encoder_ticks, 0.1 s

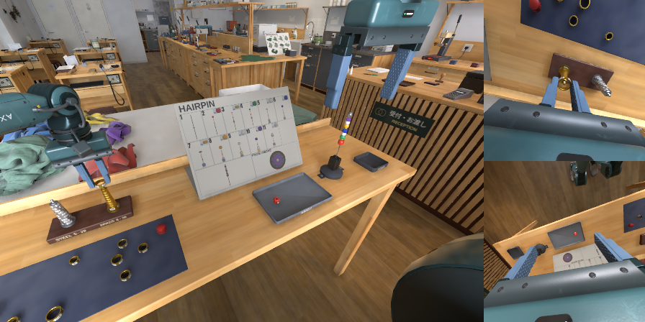R joints -6 128 33 102 -47 102 -150, 348 -332 371, 0 0 -100, 0 100 0, 110. L joints 101 19 -108 53 -73 85 -138, 609 170 132, 0 0 -100, -17 98 0, 25. Torso joints 385. Base. Camera 111 -32 476, 76 -29 -59, -36 -93 0
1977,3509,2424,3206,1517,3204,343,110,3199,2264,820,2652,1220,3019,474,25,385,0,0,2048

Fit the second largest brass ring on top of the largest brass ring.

1977,3509,2424,3206,1517,3204,343,110,3191,2247,820,2609,1216,3023,434,16,385,0,0,2048
